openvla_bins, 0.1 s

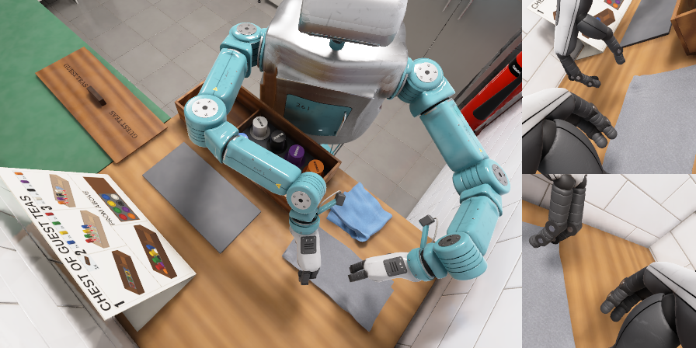R 107 214 733, -4 43 90, 6 90 -42, 46, tips 15 16 124, 21 77 126, 4 78 125. L 262 239 727, -4 43 90, 98 -14 11, 46, tips 15 -16 124, 21 -77 125, 4 -77 125. Base. Camera 844, 3 -43 -90

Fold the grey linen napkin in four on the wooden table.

129 129 128 128 124 118 123 128 128 128 128 128 128 128 128 128 128 125 131 128 133 138 122 128 128 128 128 128 128 128 128 128 128 128 128
